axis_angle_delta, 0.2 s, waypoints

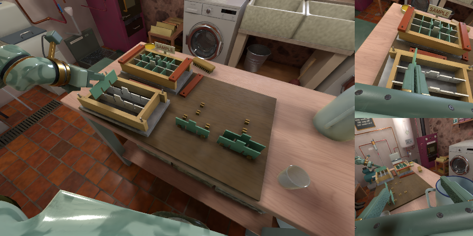R 422 -484 275, 58 80 -13, 81 -59 0, 110. L 492 370 145, 76 -14 -64, -19 -98 0, 2. Base. Camera 155 17 460, 58 13 -81, 22 -97 0

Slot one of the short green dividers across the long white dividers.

right position: 0.0 0.0 0.0
left position: 0.1 0.0 -0.6; rotation: -0.44 0.83 -0.34 0.5; gripper: 0.0
base: 0.0 0.0 0.0
